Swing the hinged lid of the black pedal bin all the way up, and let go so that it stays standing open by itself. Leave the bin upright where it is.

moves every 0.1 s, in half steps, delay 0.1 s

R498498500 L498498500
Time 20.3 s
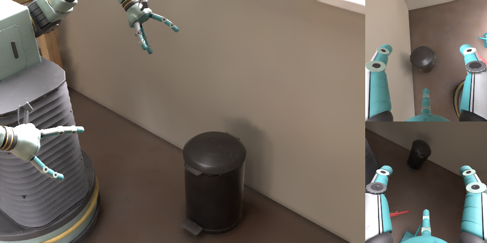C538 R409711502563561548563495423142t500418647i571541647m429541647e315717474 L469708637553567448454472416142t500582647i571459647m429459647e440620617

Lt500502499i502499499m498499499
Lt500510495i509495495m491495495
Lt500519488i517490489m483490489
Lt500523483i521488484m479488484
Lt500518485i517490486m483490486
hold
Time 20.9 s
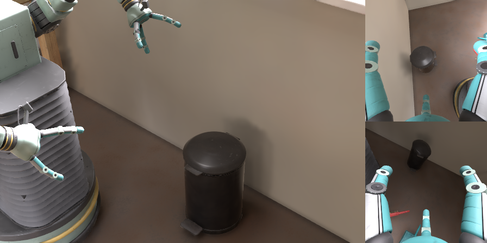C538 R409711502563561548563495423142t500418647i571541647m429541647e315717474 L469708636553567448454472416142t500606630i591447633m409447633e440620617

Lt500503497
hold
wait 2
L502498506502500500500
L507500510504498500500e507514486
L513504515508496498500e513526473
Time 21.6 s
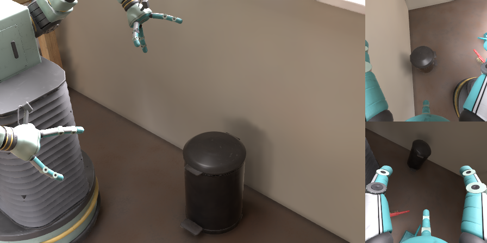C538 R409711502563561548563495423142t500418647i571541647m429541647e315717474 L469708637553567449454473416142t500609627i596445629m404445629e440621617

L519508521512494497500e520538463
L528510527518494497500e523552453
L532512530522496497500e527564444
L538514532526496495500e528576436
L542514534528498494500e532596432
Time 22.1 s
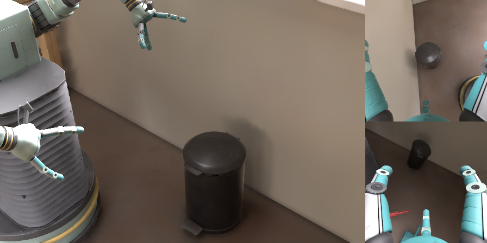C538 R409711502563561548563495423142t500418647i571541647m429541647e315717474 L474711642556572458456483412142t500609627i596445629m404445629e445630609

L546516531532500492500e530608428
L549520525534504492500e528624426
L551524517536508492500e522634427
L551528509536512494500e518648431
L548534499536518494500e510656433
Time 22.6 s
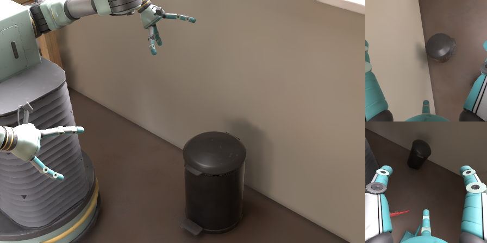C538 R409711502563561548563495423142t500418647i571541647m429541647e315717474 L483714647558576472454502411142t500609627i596445629m404445629e449647598

L545542489536522496500e501662438
L541552480536528498500e493670446
L534560470534530502500e481670455
L526570462530534506500e474672465
L518580457529534508500e462668470
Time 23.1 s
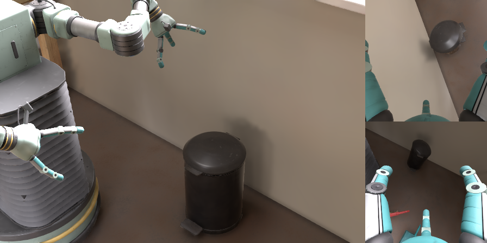C538 R409711502563561548563495423142t500418647i571541647m429541647e315717474 L492725643555582482439523424142t500609627i596445629m404445629e449683586

L510586455525536511500e459660484
L499590454523536513500e451650489
L492592458519534515500e450638497
L484590461517532515500e448624501
L480584465513528515500e450608505
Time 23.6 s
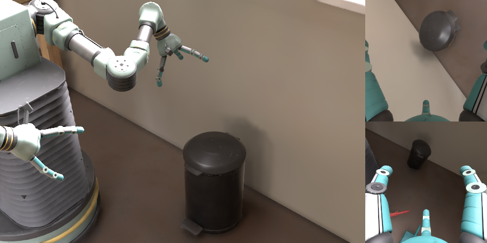C538 R409711501563561548563495423142t500418647i571541647m429541647e315717474 L492740636544588483424528442142t500609627i596445629m404445629e443706584

L476576469511526513500e452594507
L477566475509522514500e458576508
L479554481507518510500e466560508
L483538487504512508500e474544505
L490524493
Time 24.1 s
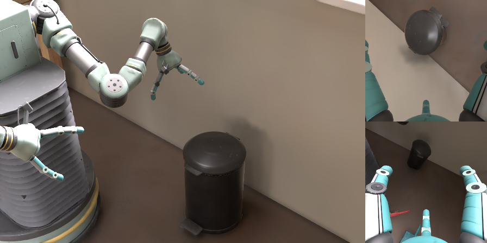C538 R409711501563561548563495423142t500418647i571541647m429541647e315717474 L488754630534593483413524456142t500609627i596445629m404445629e434723585

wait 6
L498496502
hold
hold
L498496502
hold
hold
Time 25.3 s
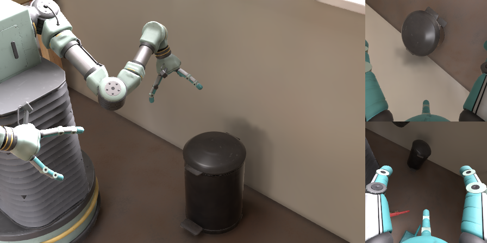C538 R409711501563561548563495423142t500418647i571541647m429541647e315717474 L487756630532593484412523458142t500609627i596445629m404445629e432726585

hold
L502496504502502500500
L508496504506502498500
L514494505510504495500
L524494507516506493500
L532494504519508489500e481546525
L540494500525512487500e476556533
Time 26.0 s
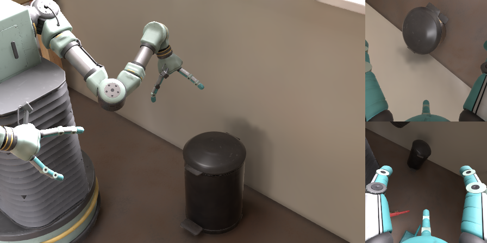C538 R409711501563561548563495423142t500418647i571541647m429541647e315717474 L490756631534593488412527461142t500609627i596445629m404445629e432728586

L544498492529516484500e468568540
L545502479531520484500e462572544
L544510465533526484500e455578551
L539522448533530484500e449582557
L530538432535536486500e441584563
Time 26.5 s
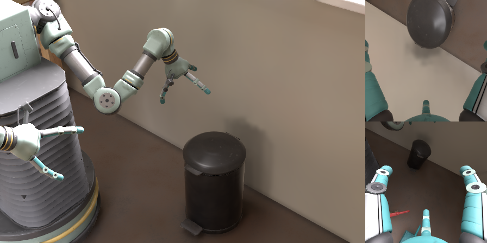C538 R409711501563561548563495423142t500418647i571541647m429541647e315717474 L498756628542591502412541478142t500609627i596445629m404445629e426739593

L517558413533540488500e434584568
L502578396532546490500e430580572
L483600383530550494500e426574572
L461622376528554500500e424568574
L439640373526554505500e422562572
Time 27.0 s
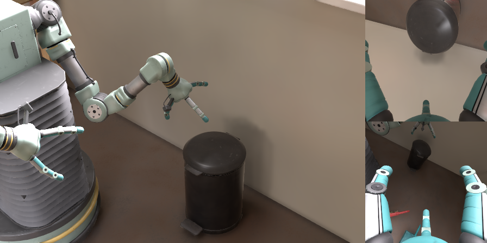C538 R409711501563561548563495423142t500418647i571541647m429541647e315717474 L501769611549586509413548513142t500609627i596445629m404445629e414755605

L417654374523556509500e424554570
L399664379521556511500e425546562
L384666388519556515500e431536556
L374662403517552515500e437530548
L371652419515548515500e442524543
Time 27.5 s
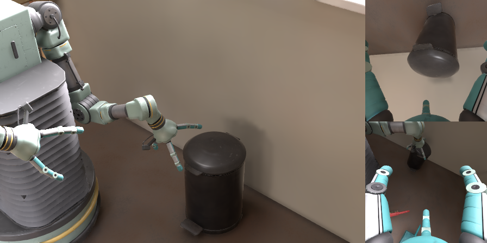C538 R409711501563561548563495423142t500418647i571541647m429541647e315717474 L485798587547588505422538550142t500609627i596445629m404445629e400765618

L374638437513544515500e448520537
L383618452511538513500e456514533
L398596468507530514500e463510526
L417572479505524510500e473508522
L441550487502516508500e483504515
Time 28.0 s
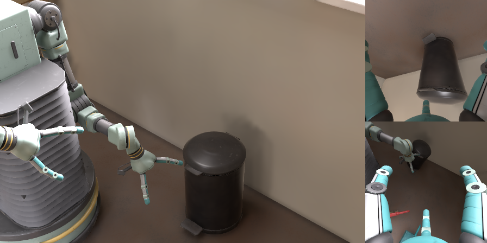C538 R409711501563561548563495423142t500418647i571541647m429541647e315717474 L461824576539592501436526572142t500609627i596445629m404445629e389769626

hold
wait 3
L498498502500500500500
hold
L500500502
L506518502
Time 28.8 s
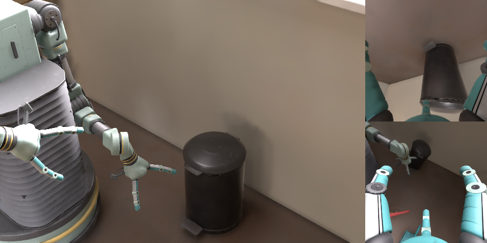C538 R409711501563561548563495423142t500418647i571541647m429541647e315717474 L456828575537593500438524575142t500609627i596445629m404445629e387769627

L514542505
L533560510
L551568517
L563556520
L567538524
